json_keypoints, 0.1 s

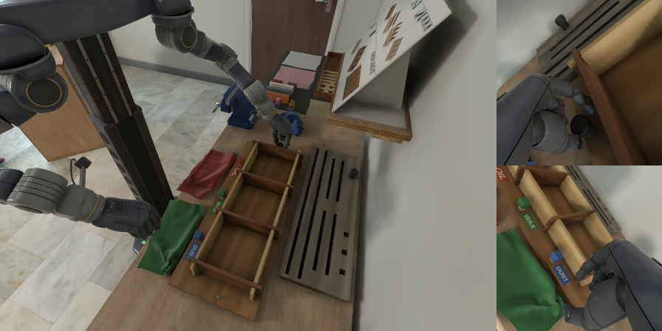R 393 -232 162, 4 4 -100, 67 74 5, 22, tips 15 21 124, 15 73 126, 6 43 74, -10 41 66, -22 39 59. L 435 343 51, 1 0 -100, -95 -31 -1, 7, tips -3 -31 124, 33 -63 125, 7 -44 69, -9 -41 62, -22 -41 56. Base. Camera 774 -312 720, -41 54 -74, 79 62 1
{"right": {"points": [389.3, -237.0, 281.5, 379.2, -248.1, 160.6, 407.8, -216.8, 162.8], "thumb": [15.1, 20.8, 124.0], "index": [15.2, 73.1, 125.6], "middle": [6.1, 43.4, 73.8], "ring": [-10.1, 40.5, 66.0], "little": [-21.6, 39.3, 59.0]}, "left": {"points": [434.0, 342.7, 170.5, 422.2, 338.4, 50.4, 448.2, 346.8, 50.7], "thumb": [-2.9, -31.2, 124.4], "index": [32.9, -62.6, 125.3], "middle": [6.9, -44.4, 69.3], "ring": [-9.3, -40.5, 61.9], "little": [-21.9, -40.6, 55.6]}, "base": [0.0, 0.0, 0.000]}

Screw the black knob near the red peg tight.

{"right": {"points": [389.0, -237.2, 281.6, 378.8, -248.4, 160.7, 407.6, -216.9, 162.9], "thumb": [15.2, 20.7, 124.0], "index": [15.1, 73.6, 125.5], "middle": [6.0, 43.5, 74.0], "ring": [-10.1, 40.5, 66.1], "little": [-21.4, 39.3, 59.0]}, "left": {"points": [433.5, 342.1, 170.9, 416.3, 336.0, 50.7, 453.5, 348.0, 51.1], "thumb": [11.1, -22.2, 124.4], "index": [19.9, -70.6, 125.3], "middle": [6.9, -44.5, 68.9], "ring": [-9.4, -40.5, 62.0], "little": [-21.6, -40.6, 54.8]}, "base": [0.0, 0.2, 0.000]}
